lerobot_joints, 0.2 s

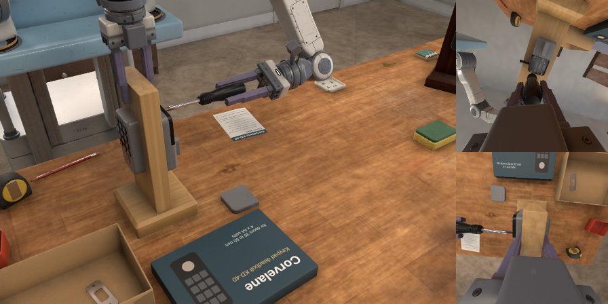R joints -24 30 87 0 62 24, 708 10 285, 0 0 -100, 1 -100 0, 35. L joints 33 68 83 60 105 48, 690 206 219, 0 -100 0, 92 0 -40, 33. Torso joints 726. Camera 1365 -194 649, -69 41 -60, 52 86 -1
{"right_j1.pos": -24.5, "right_j2.pos": 30.4, "right_j3.pos": 87.4, "right_j4.pos": 0.0, "right_j5.pos": 62.2, "right_j6.pos": 23.9, "right_grip.pos": 44, "left_j1.pos": 32.7, "left_j2.pos": 67.9, "left_j3.pos": 83.5, "left_j4.pos": 60.4, "left_j5.pos": 105.1, "left_j6.pos": 48.3, "left_grip.pos": 41, "t1.pos": 726.5}

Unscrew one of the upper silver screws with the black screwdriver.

{"right_j1.pos": -24.7, "right_j2.pos": 31.0, "right_j3.pos": 87.6, "right_j4.pos": 0.1, "right_j5.pos": 61.6, "right_j6.pos": 24.6, "right_grip.pos": 31, "left_j1.pos": 32.5, "left_j2.pos": 68.2, "left_j3.pos": 82.6, "left_j4.pos": 60.8, "left_j5.pos": 105.4, "left_j6.pos": 7.2, "left_grip.pos": 29, "t1.pos": 726.1}
